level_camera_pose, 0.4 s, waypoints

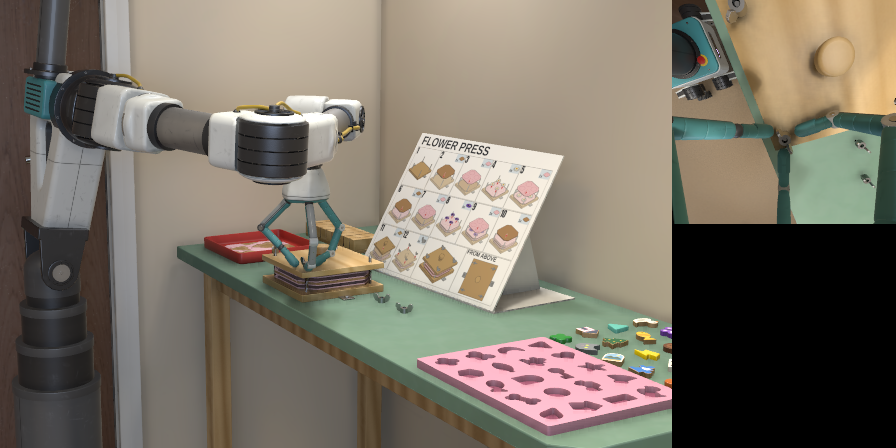R -52 479 1931, 0 100 0, 94 0 -33, 28, tips 0 -20 167, 18 10 167, -17 10 167. Base. Camera 518, 0 19 98, 100 0 0
R487620733500600500594500467028t500500500i500500500m500500500 B500500500

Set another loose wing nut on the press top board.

R488614732500600500594500467029t500498501i501500500m499500500
